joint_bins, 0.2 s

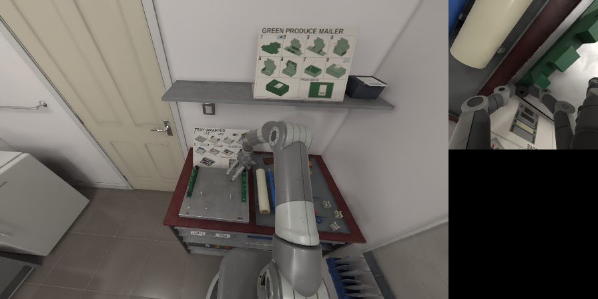R joints 2 55 14 82 -29 53 -125, 686 91 64, -2 1 -100, -62 78 2, 23, tips 0 -27 176, 30 123 158, 0 20 177, -30 123 159. Torso joints 838. Base. Camera 22 165 891, 72 7 -69, 10 -99 0

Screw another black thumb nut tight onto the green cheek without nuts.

126 128 125 128 132 127 143 11 128 129 127 128 125 130 128 127 127 128 124 131 128 128 128 128
